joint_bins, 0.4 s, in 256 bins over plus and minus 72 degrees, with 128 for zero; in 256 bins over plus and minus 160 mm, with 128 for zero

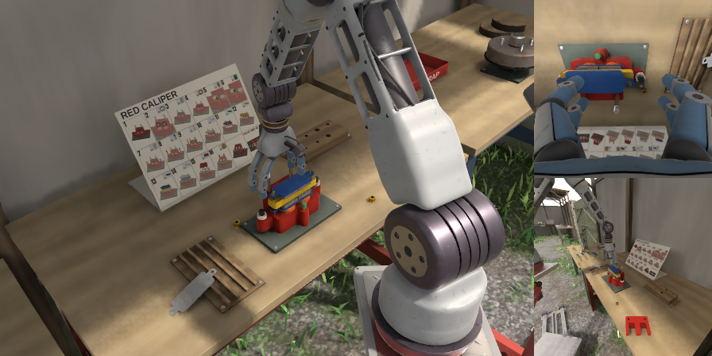R joints 62 36 112 0 31 -105, 438 -454 994, 0 0 -100, 74 68 0, 110, tips 18 -63 147, 18 63 147, -18 63 147, -18 -64 147. Torso joints 548. Base. Camera 420 529 1752, 4 -79 -61, -100 -1 -5

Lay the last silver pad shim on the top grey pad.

106 129 135 121 120 151 206 128 130 128 128 127 128 128 127 128 128 130 128 128 128 128 128
